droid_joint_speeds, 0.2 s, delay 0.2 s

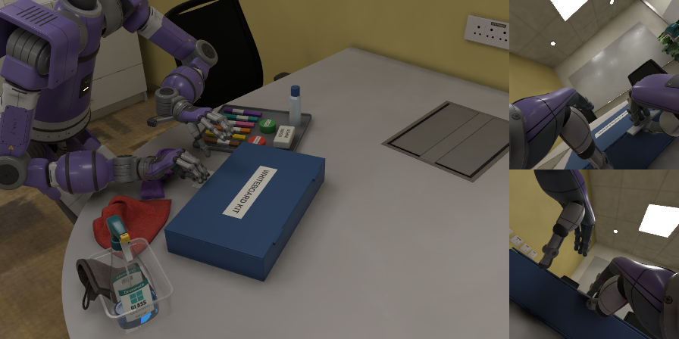R joints 7 22 -24 115 -107 -33 115, 454 -141 78, 89 1 -46, 46 2 89, 1, tips 16 36 123, 22 52 125, 4 53 124, -12 51 120. L joints 68 33 -89 123 -43 -65 87, 459 -55 123, 67 -31 -68, -62 28 -74, 96, tips 15 12 123, 21 -104 125, 4 -106 125, -12 -107 122. Torso joints 398. Base. Camera 966 -1146 847, -28 78 -56, 95 32 -4

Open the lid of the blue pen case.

[-0.02, -0.04, 0.03, 0.02, 0.05, 0.04, -0.08, 1.00, -0.035, -0.146, 0.082, 0.010, 0.078, 0.039, -0.005, 0.031, 0.013, 0.000, 0.005, 0.001, 0.05, -0.08, 0.00, -0.15, 0.08, 0.18, 0.02, 0.00, 0.000, 0.000, 0.000, 0.000, 0.000, 0.000, 0.000, 0.000, 0.000, 0.000, 0.000, 0.000, 0.000, 0.000, 0.000, 0.00]
